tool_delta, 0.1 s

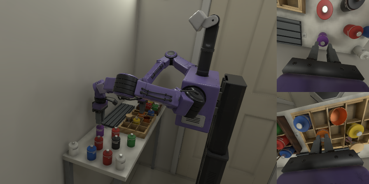R 80 600 1205, 0 100 0, -33 0 -94, 15. L -176 580 995, 0 100 0, -33 0 -94, 30. Base. Camera 677, 3 36 93, 100 -9 0

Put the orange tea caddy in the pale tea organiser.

R500500500500500500494 L500500507 B500500500
